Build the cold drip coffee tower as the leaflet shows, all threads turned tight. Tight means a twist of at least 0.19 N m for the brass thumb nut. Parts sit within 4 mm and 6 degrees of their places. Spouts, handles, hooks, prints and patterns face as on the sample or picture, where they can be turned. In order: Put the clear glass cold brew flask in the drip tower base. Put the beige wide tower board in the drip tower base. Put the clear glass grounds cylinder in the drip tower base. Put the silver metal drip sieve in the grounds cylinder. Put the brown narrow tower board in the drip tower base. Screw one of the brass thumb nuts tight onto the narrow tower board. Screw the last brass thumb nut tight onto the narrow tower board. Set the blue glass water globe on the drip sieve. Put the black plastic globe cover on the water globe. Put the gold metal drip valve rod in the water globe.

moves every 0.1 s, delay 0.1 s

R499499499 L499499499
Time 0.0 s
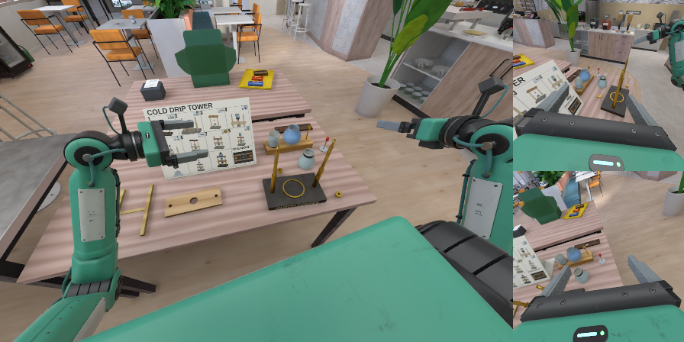C550 R603570358483545587598509515110e631622261 L462570342584524549548512413110e396630262

B499497501
B498489504
R501499498 B496478507
L503499499 B494467510
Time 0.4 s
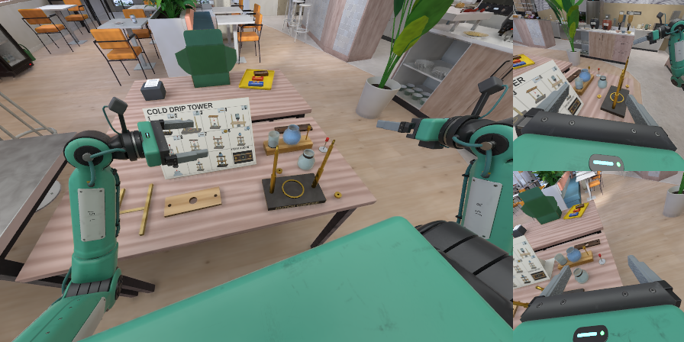C550 R603569358483545587599508515110e631622261 L463570342584524549548512413110e397630263

B492457513
B490448517
B489441519
B489437520
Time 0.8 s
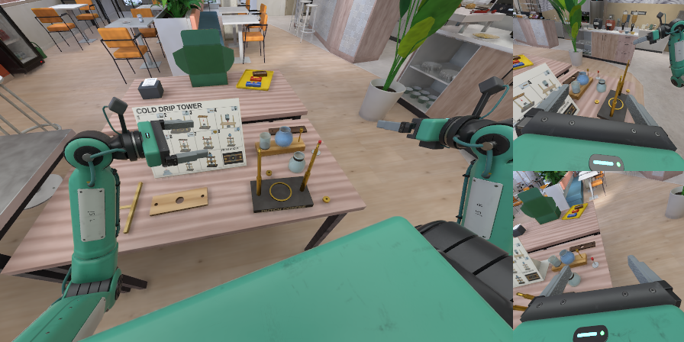C550 R603570358483545587598509515110e628622260 L462570342584524549548512413110e394630263

B489435521
B489434521
B488435520
B489438520
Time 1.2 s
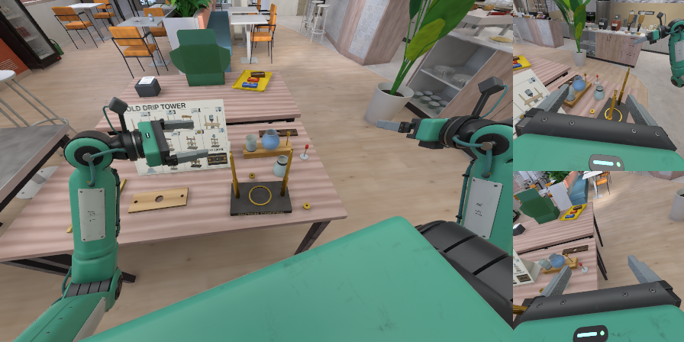C550 R603570358483545587598509515110e628622259 L462570342584524549548512413110e393630262

R499498498 B490443518
B491450516
B492459513
B494469510
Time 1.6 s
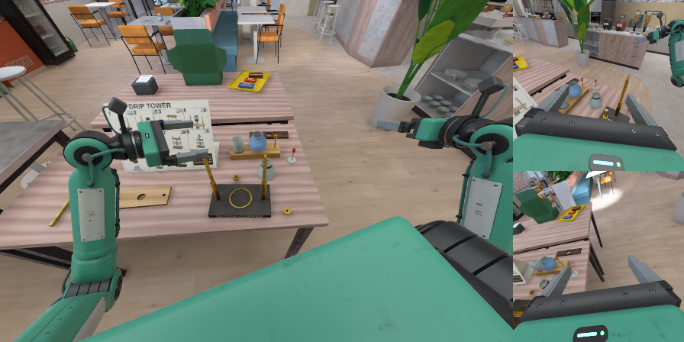C550 R602570358482545587598509515110e628622260 L462570342584524549548512413110e394630262

B496479506
B498491503
hold
hold
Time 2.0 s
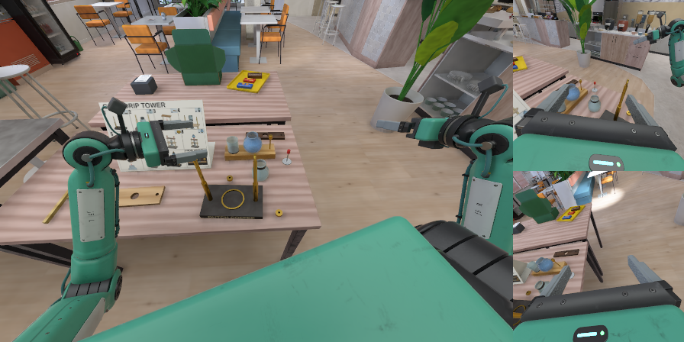C550 R602570358482545587598509515110e630621261 L462570342584524549548512413110e395630262

hold
hold
hold
hold
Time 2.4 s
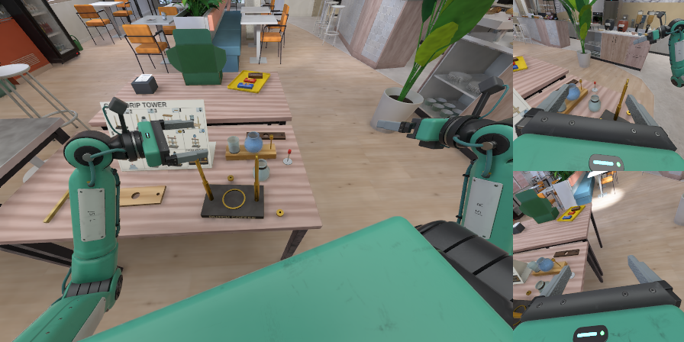C550 R603570358483545587598509515110e631622261 L462570342584524549548512413110e396630262

hold
hold
hold
R488505505499498499462 L486501499498501504493
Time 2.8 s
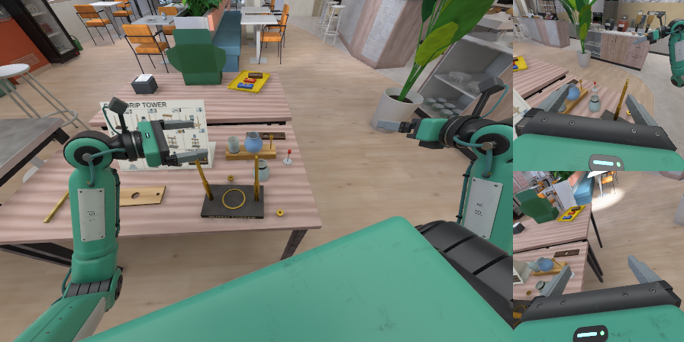C550 R603570358483545587598509515110e631622261 L462570342584524549548512413110e396630262

R475512512497495499500 L471504500495503508500
R463517517496493498500 L457510501493504511500
R456521517496492497500 L451517500493505514500
R453522514496492497500 L451524499493506515500e471480495
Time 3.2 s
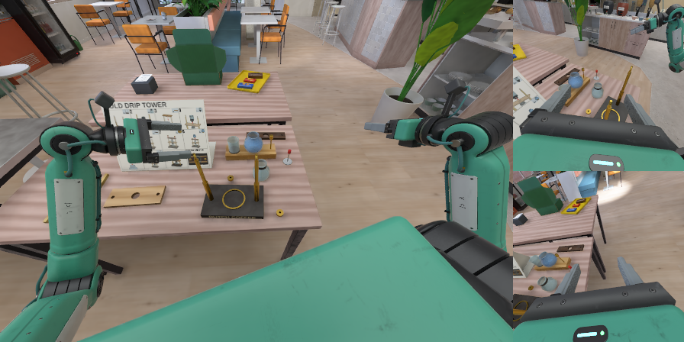C550 R591576364477550584597507522072e632620264 L449574343582538543543511410103e388624262

R451521511495492498500 L453529499493506516500e476483493
R449521509495491497500 L455533499493505516500
R448521506496491497500 L455534499493505516500
R448522503496491497500 L455535499493505516500
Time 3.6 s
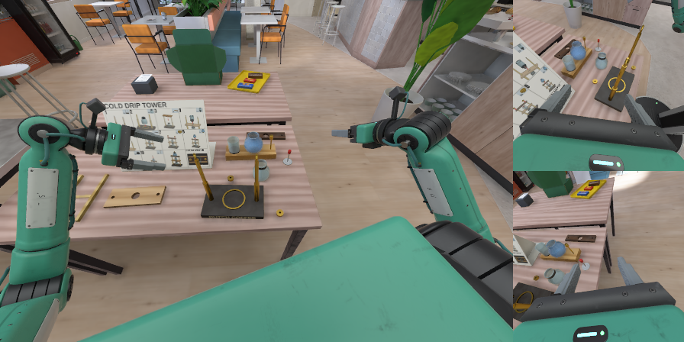C550 R570586369470557577594505533072e636614272 L429587343573560532532510406103e376617259

R448521500496491497500e504482533 L455535499493505516500e476480491
R449521497496491496500e500484536 L455534499494505516500e474476490
R449521495496491496500e491493537 L455533498494505516500e474472490
R448521494496491497500e480503538 L454534498494505516500e478472492
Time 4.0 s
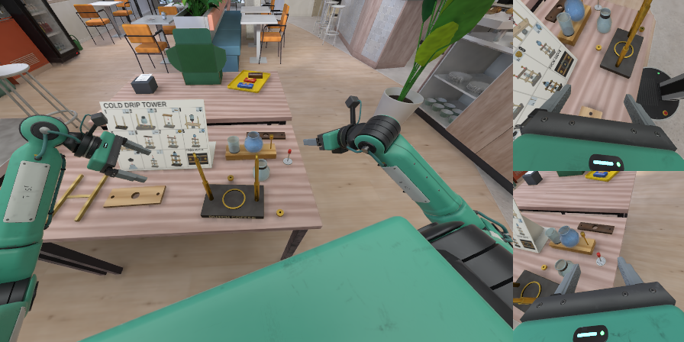C550 R549595369464563569590502544072e637607286 L410602343559578520523507403103e366608254

R448522493496491497500e470513536 L454535499494505516500
R448522493496491496500e463520535 L457537499494505517500
R448521493496491496500e458523532 L460538498495505517500
R449521494496491496500 L463539498496505517500
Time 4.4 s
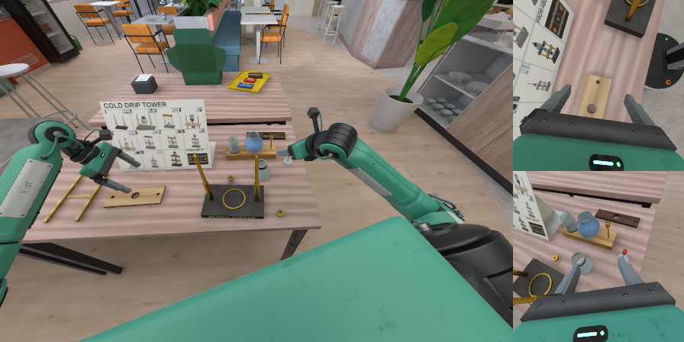C550 R527605367460569560584500555072e626612301 L392618343540591508514502401103e359599252

R452521494496491497500 L466540497497505516500
R465522497497494498500 L477535498498503511500
R480520501498497499500 L490527498499501506500
R492512501 L498514499
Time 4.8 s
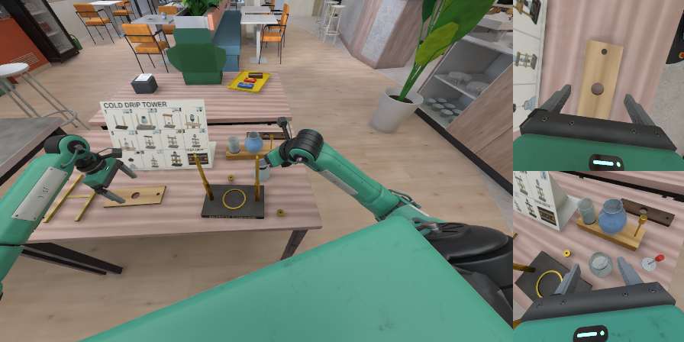C550 R510615366458574552578500563072e610620310 L380634342522597502508500400103e359599250

hold
hold
R500499499 L501499499
hold
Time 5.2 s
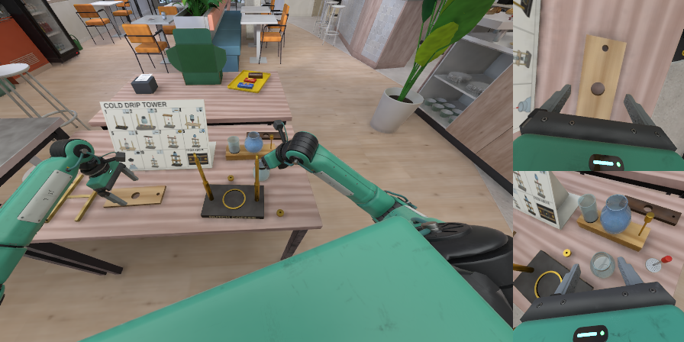C550 R509617366457574552577500564072e608621310 L379636342521598502508500400103e359599250

hold
R501499499 L501498499
R501498499
L501498499
hold
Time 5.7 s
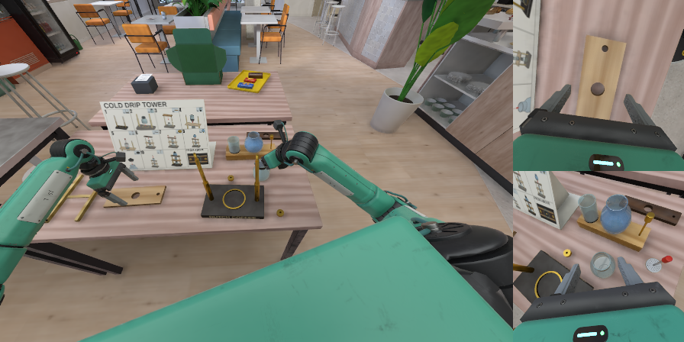C550 R509617366457574552577500564072e608621310 L379636342521598502508500400103e359599250

hold
R497508506
R494517511
R494521512
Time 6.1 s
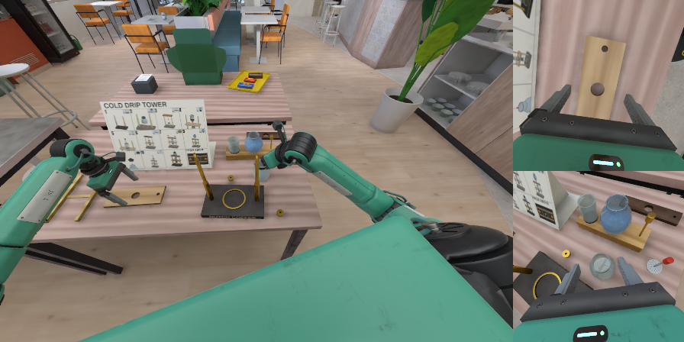C550 R508619368457574552577500564072e608622310 L379636342521598502508500400103e359599250

R495519509501500500500
R497515504
R499511501
R500506500
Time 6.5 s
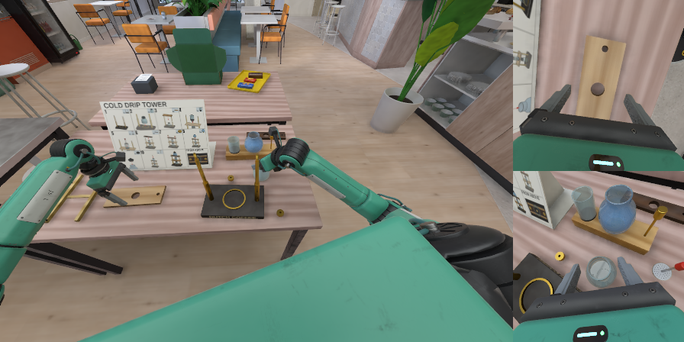C550 R506627371457574552577500564072e606624308 L380636342521598502508500400103e359599250

hold
hold
hold
R500499499500500500460
R500499499500500500460
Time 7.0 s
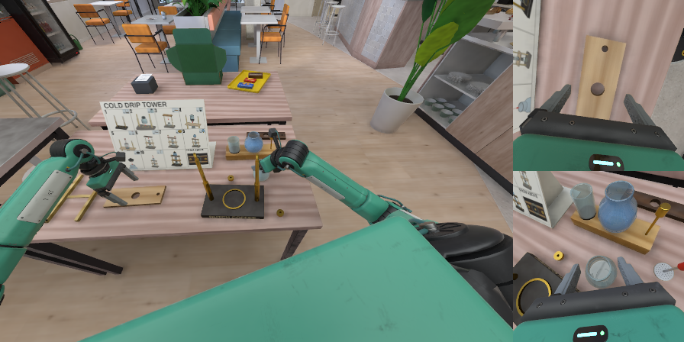C550 R506628372457574552577500564072e606625307 L379636342521598502508500400103e359599250

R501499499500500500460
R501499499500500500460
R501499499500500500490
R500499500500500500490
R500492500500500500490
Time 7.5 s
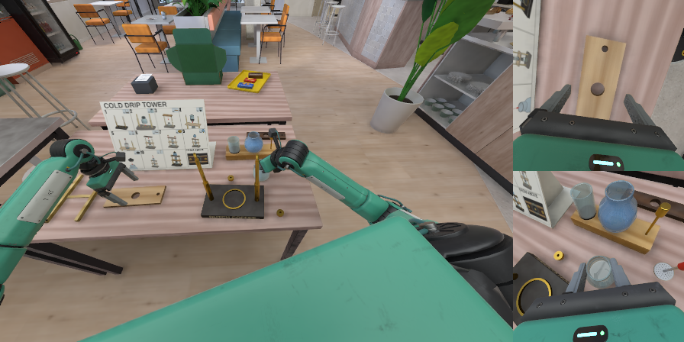C550 R506628372457574552577500564045e606625307 L380636342521598502508500400103e359599250

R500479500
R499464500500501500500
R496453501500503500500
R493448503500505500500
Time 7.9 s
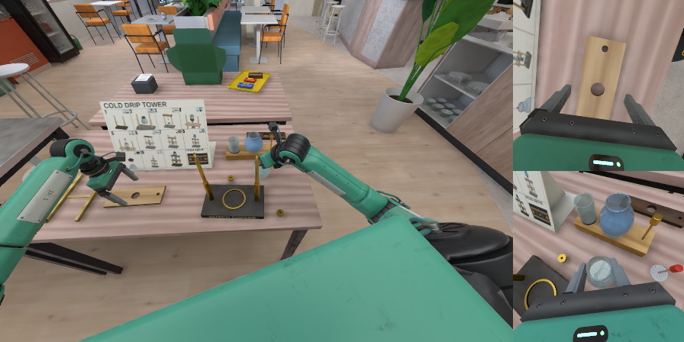C550 R505620372458574552578500563046e604623311 L379636342521598502508500400103e359599250

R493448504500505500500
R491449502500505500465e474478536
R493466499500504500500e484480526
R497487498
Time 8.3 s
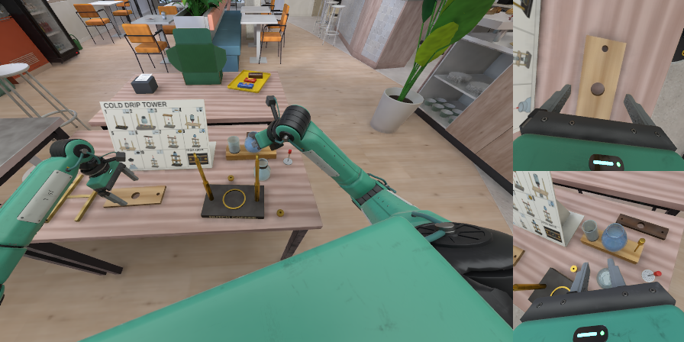C550 R502599373461574555582500557026e594616326 L380636342521598502508500400103e359599250

hold
R501499499500500500540
R506506498500499500540
R514518496500497500540
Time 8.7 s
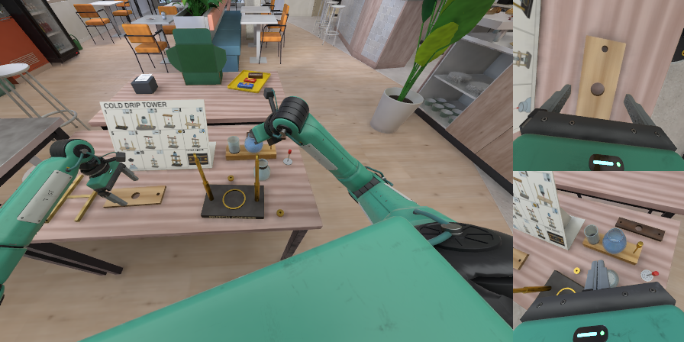C550 R501596373463574556583500556011e592613328 L380636342521598502508500400103e359599250

R520530490500496501540
R522538484501495501500
R516540485501495500500
R506533493500497500500
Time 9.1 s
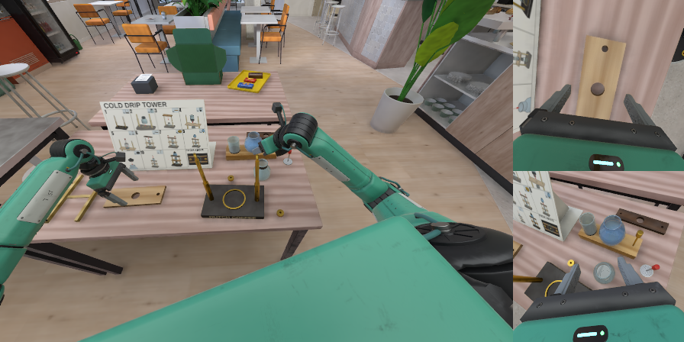C550 R508607369459574554580500561072e606617317 L380636342521598502508500400103e359599250

R500521498
R499509500
hold
hold
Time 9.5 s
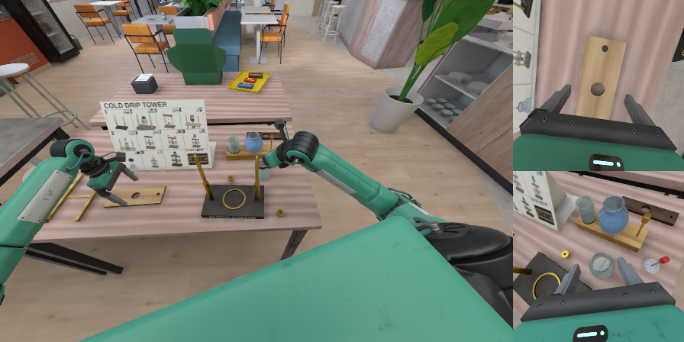C550 R510617368458574552578500563072e611619310 L380636342521598502508500400103e359600250

R500500500
R497508505
R493516510
R493519510
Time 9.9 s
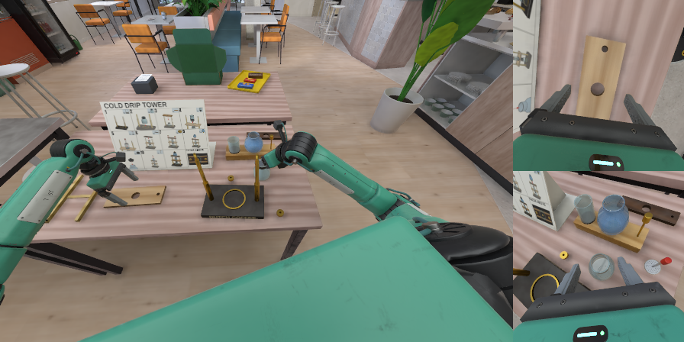C550 R509620370458574552578500563072e610619311 L379636342521598502508500400103e359599250

R495518507
R498515503
R499511501
R500506500
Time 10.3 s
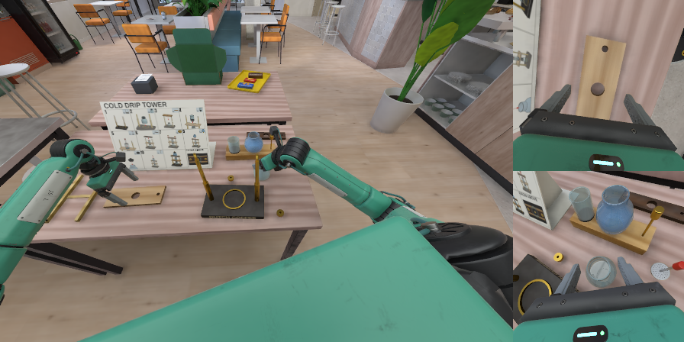C550 R507627372458574552578500563072e608622309 L380636342521598502508500400103e359599250

hold
R500499499
hold
R500499499500500500460
R500499499500500500460
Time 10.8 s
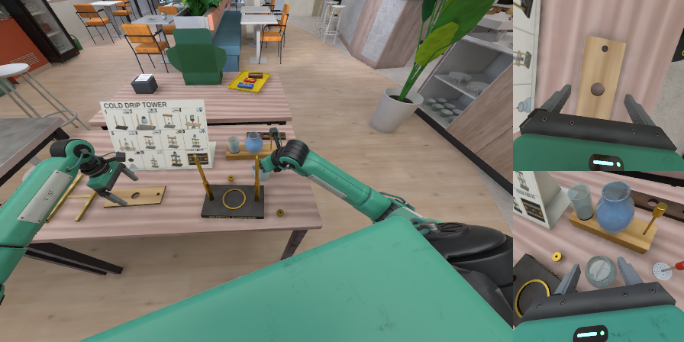C550 R506628373458574552578500563072e608622308 L379636342521598502508500400103e359599250

R500499499500500500460
R500499500500500500490
R501497500500500500490
R500485499500500500490
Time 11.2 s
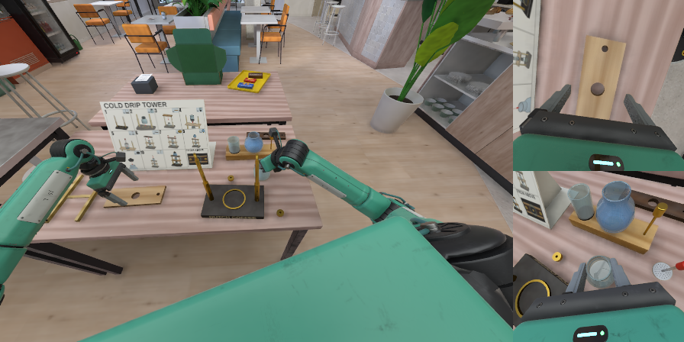C550 R506628373458574552578500563045e608623308 L379636342521598502508500400103e359600250

R499471499
R496459501500502500500
R492451502501504500500
R490448502501505500500
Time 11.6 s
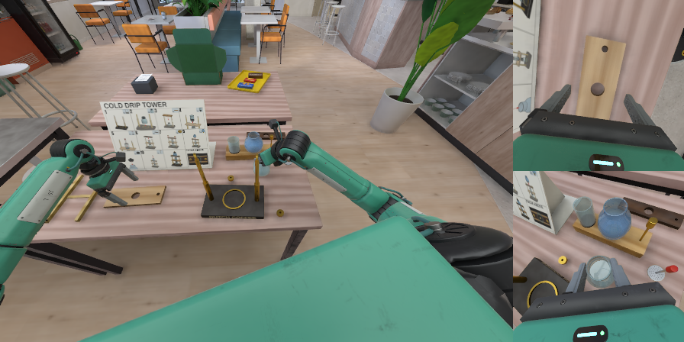C550 R505618373458574553579500562045e605620314 L379636342521598502508500400103e359599250

R488448502500505500500
R486448499500506500500e468477537
R484451494500506500500e477462540
R480457483500507500500e481453540
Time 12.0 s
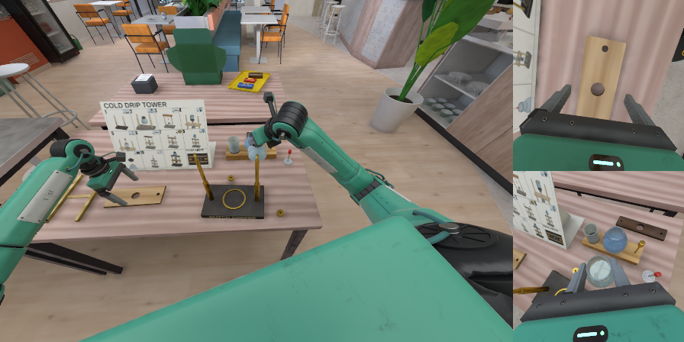C550 R500596374463574556583500555045e592613329 L380636342521598502508500400103e359599250

R477467473500508500500e479453536
R475480463500507500500e476458530
R475492457500506500500e474463524
R476501455500506500500e471466520
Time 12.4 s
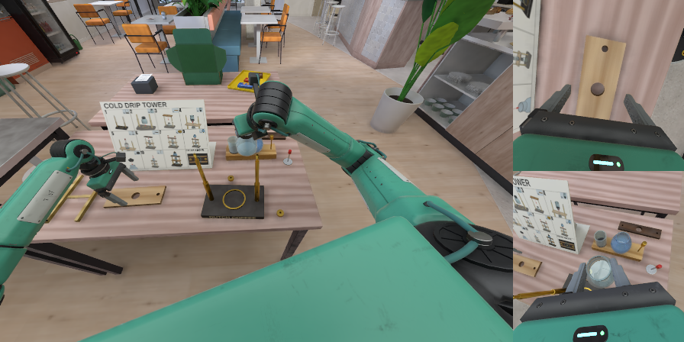C550 R491582363470574560589500546045e583593344 L380636342521598502508500400103e359600250

R477505455500506500500e467466518
R478513456499506500500e466470515
R481521460499506501500e467474510
R489533472500506500500e480479507
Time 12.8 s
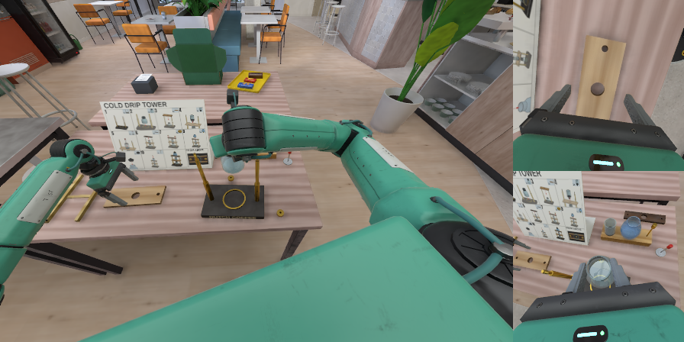C550 R480585345475574563593499537045e569579352 L380636342521598502508500400103e359599250

R498543485500506500500e494483504
R504548496499506500500e503485503
R507547500499505500500e505484503
R506538501499504500500e504486503
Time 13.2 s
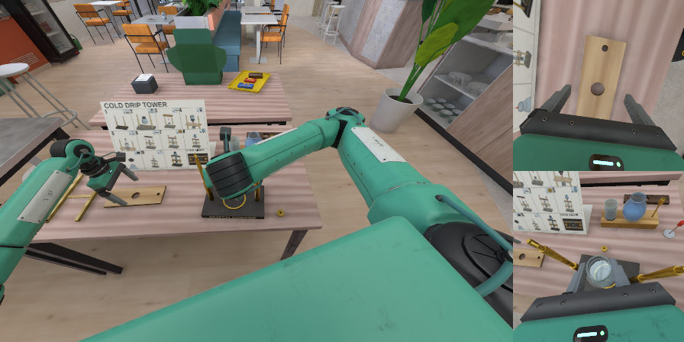C550 R478603337481574565596499529045e563571354 L380636342521598502508500400103e359599250

R504527500e500490501
R502514499e501495501
Re500498500
hold
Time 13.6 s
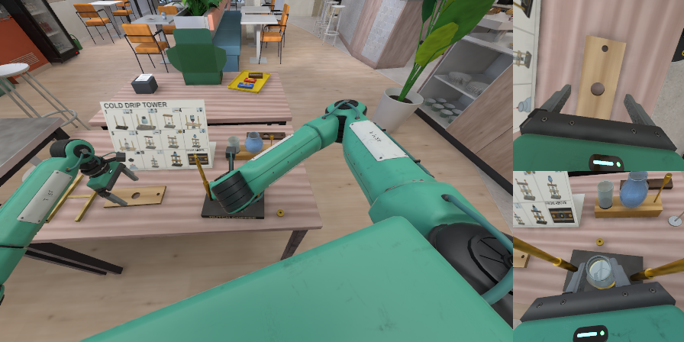C550 R479616338483574565597500525045e563567355 L380636342521598502508500400103e359600250

hold
R501506500e500495501
R502514501500500501500e500491501
R502514501e500496500
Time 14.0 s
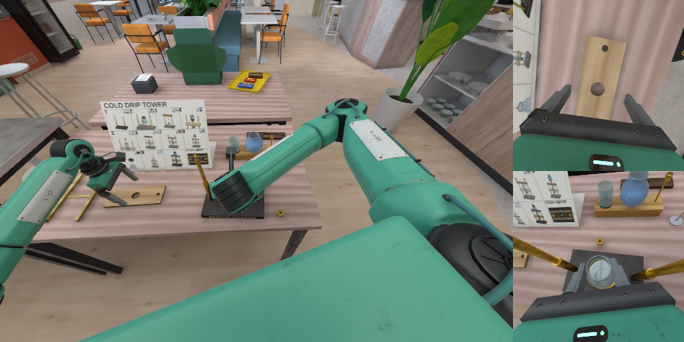C550 R479616338483574565597500525045e563565355 L380636342521598502508500400103e359599250

R502510500e502502500
R501508499e502505500
R501507499e500506499
R501505499e501503500
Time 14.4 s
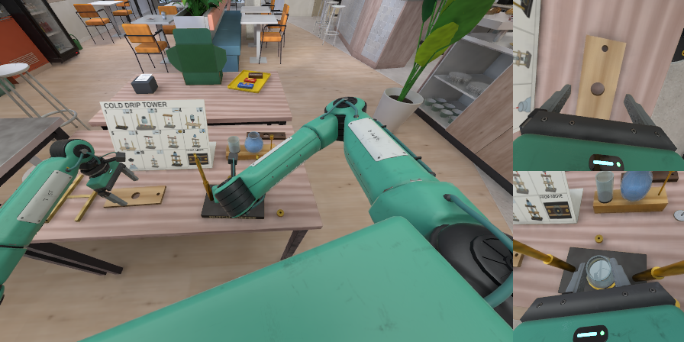C550 R479622338483574565597500525045e563565355 L380636342521598502508500400103e359599250

hold
hold
hold
R501500499500500500514 L503507500
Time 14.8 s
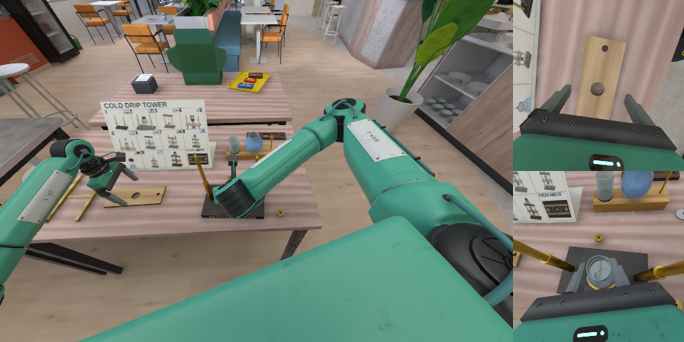C550 R479623338483574565597501525045e563566355 L380636342521598502508500400103e359600250

L505515500
L505518500
L503515500
L503511500
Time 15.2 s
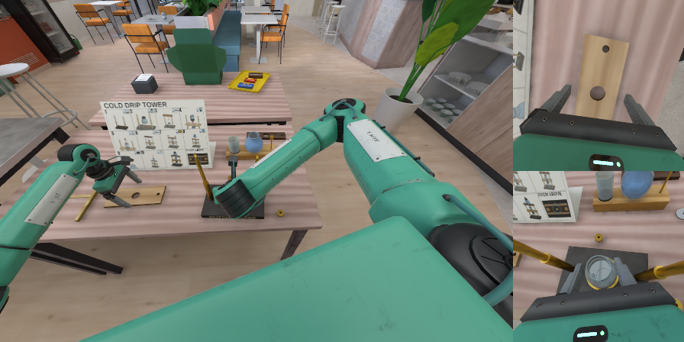C550 R479623338483574565597500525059e563566355 L381642342521598502508500400103e360601250

L502508500
L501504499
L501501499
hold
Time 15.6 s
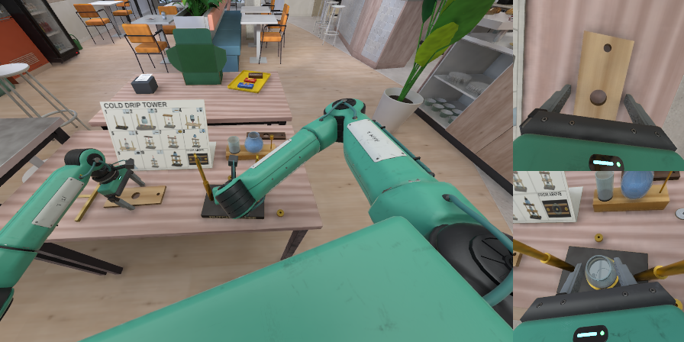C550 R479623338483574565597500525059e563566355 L381646343521598502508500400103e361603249

hold
hold
L501499499500500500460
L501499499500500500460
L501499499500500500460
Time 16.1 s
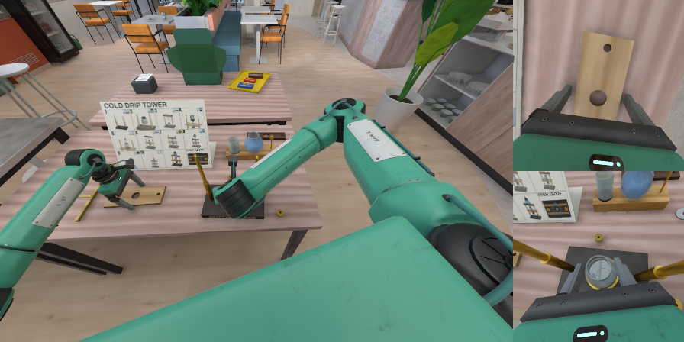C550 R479623338483574565597500525059e563566355 L381646342521598502508500400090e361603249

L501499499500500501460
R501498498 L501496500500500501490
R503488493e497490501 L502484500500500500490
R504475488e492471503 L505469499500500500490
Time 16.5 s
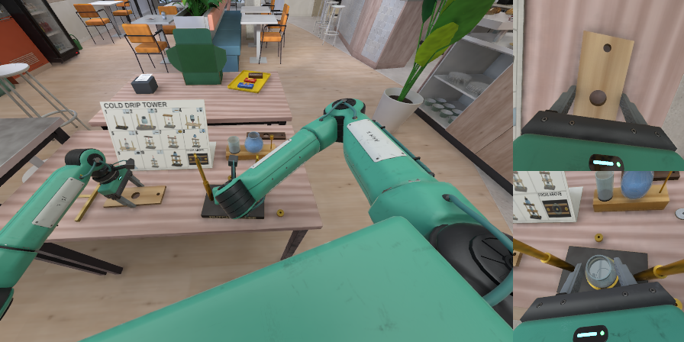C550 R480623337483574565597500525059e563566355 L381645342521598501508500400082e361603249

R502462491e494462503 L514457498
R499453498501500500500 L524452497500501500500e496484512
R498448505 L530450498e491472512
R499447509 L532452497500502500500e491467514
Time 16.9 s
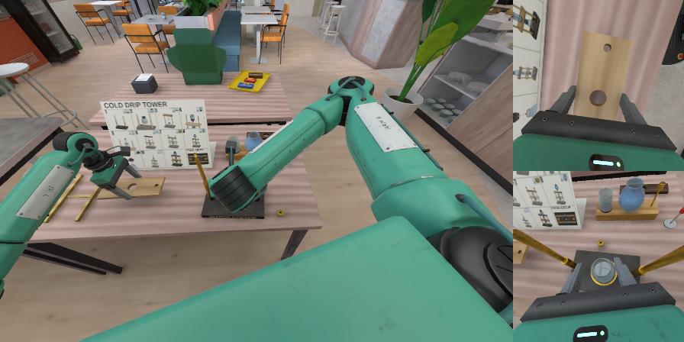C550 R480606335483574565597500525059e561552356 L389627342521598502507500400082e359598252

R502447512501499500500 L533453497e493467515
R508449514 L534453496e495466517
R519454518 L533452496500501500500e495461517
R528460521501500501500 L533452497500502500500e498461518
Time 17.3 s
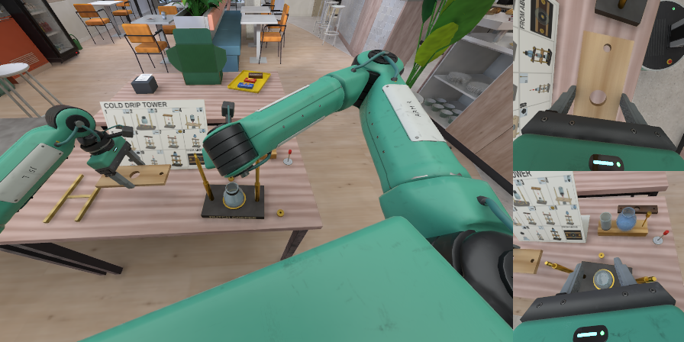C550 R481584341482573566596500526059e567539354 L402608340520598501506500400082e355583258

R536467524 L533452497e501461519
R541473524501500500500 L534453497e505464521
R543477525501500500500 L533453497500502500500e507463521
R544478525 L534454497e507460518
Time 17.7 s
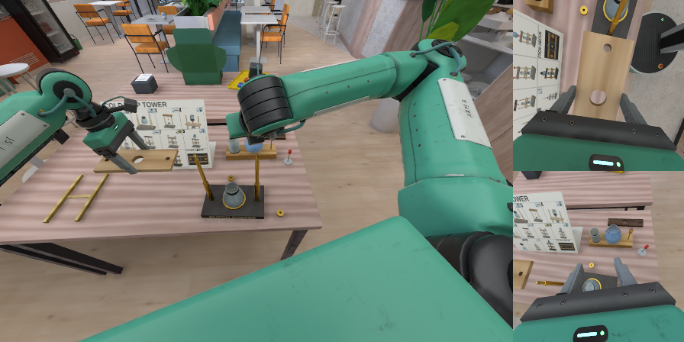C550 R497571351482572567596500527059e589533349 L416588339520598501504500400082e355567265

R544479524501500500500 L537458497e511462521
R544478524 L542463497500501499500
R543479524501500500500 L547472498500502499500
R542479525 L551480500500502500500
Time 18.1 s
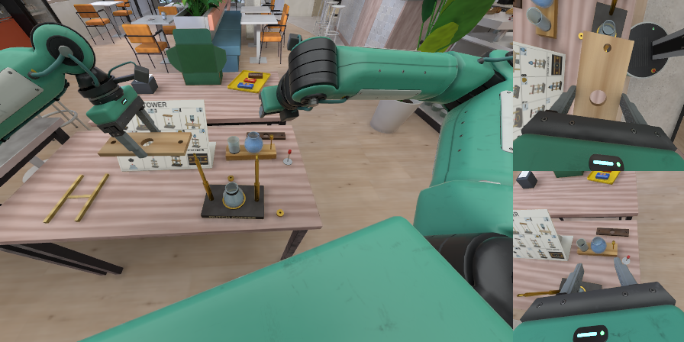C550 R515562362481572567596500527059e614535337 L432572338521598500501500400082e360552274

R543479524501500500500 L555490499e528489531
R543480522501500500500 L556497498500501500500e529490529
R537484517 L555503497500502499500e530498528
R527490511501500500500 L554507496e533501528
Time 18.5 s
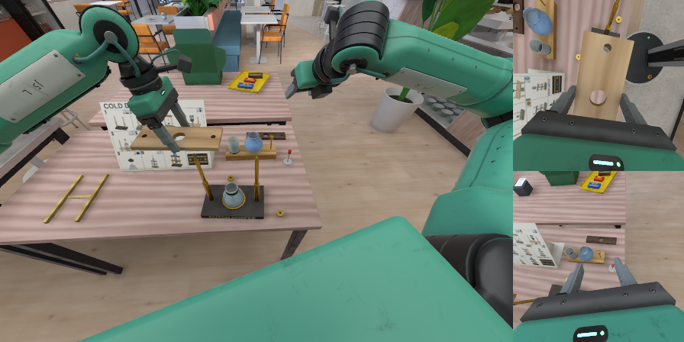C550 R533554372481571568596500527059e630539324 L456568338520598499499499400082e371546287

R514495505 L552509497501501500500
L548510497501501500500
L536514497
L521517497500501499500
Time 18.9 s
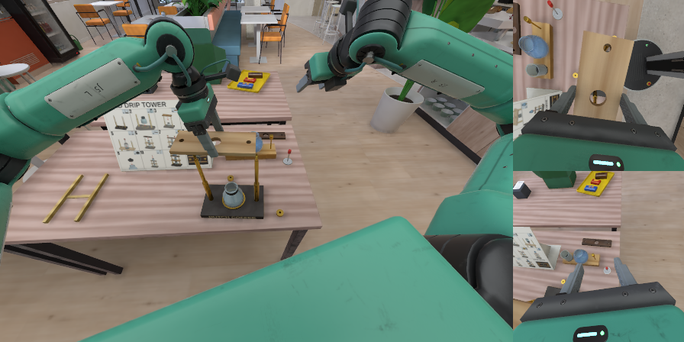C550 R539552374481571568596500527059e635541318 L477573337520598499498500400082e385546298

L508511497
hold
hold
hold
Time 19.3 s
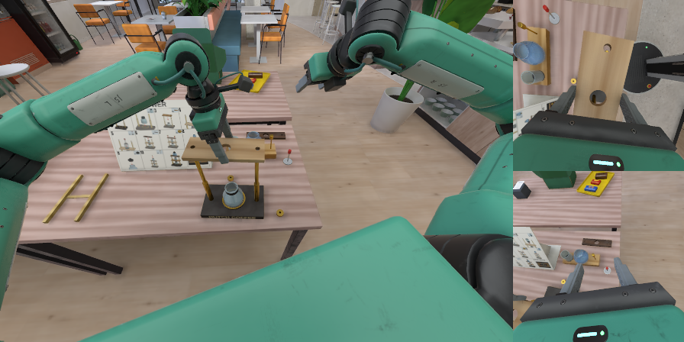C550 R538552374481571568596500527059e635541318 L481577337521598499497500400082e388549300

hold
hold
L498499499
R498498498
hold
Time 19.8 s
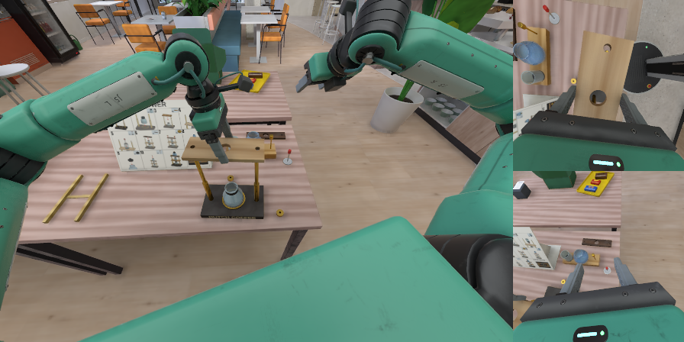C550 R538552374481571568596500527059e635541318 L481577337521598499497500400082e388549300

hold
hold
L498503497500499500504
L498508496
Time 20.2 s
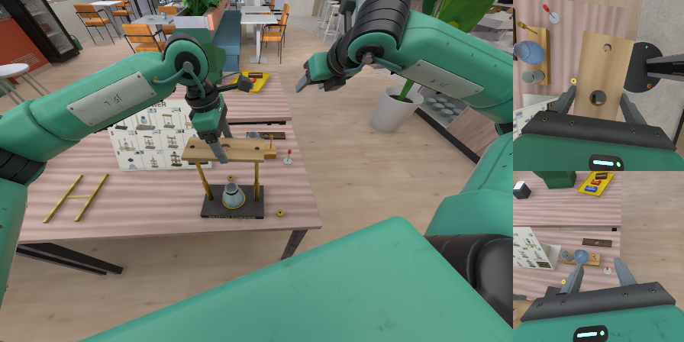C550 R538552374481571568596500527059e635541318 L481577337521598499497500400082e388549300

L498513496
L499515497
L499516498
L499518499
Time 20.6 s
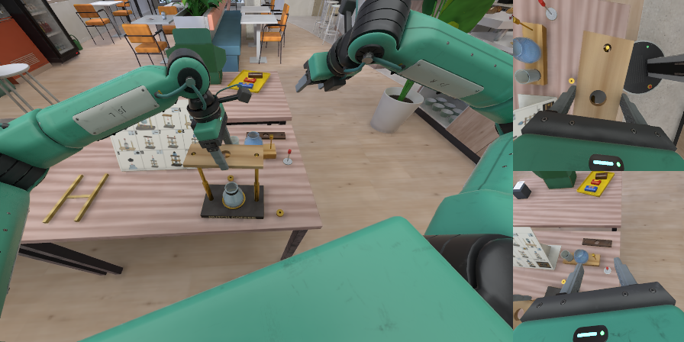C550 R538552374481571568596500527059e635541318 L480583336521598499498500400083e387552300

L499525499
L500532499
L499538499
L499540498
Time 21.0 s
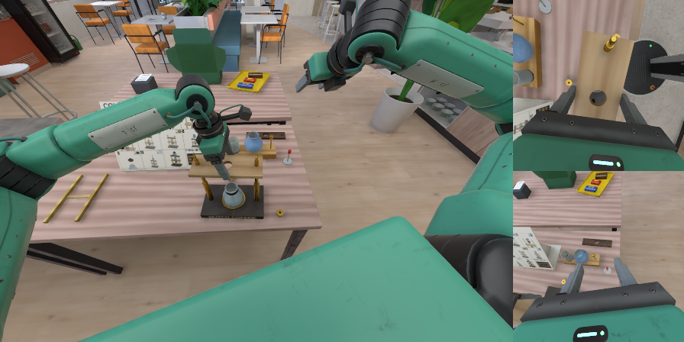C550 R538552374481571568596500527059e635541319 L480595336521598499498500400083e386558299

L499538498
L499533499
L499523499
L499514499
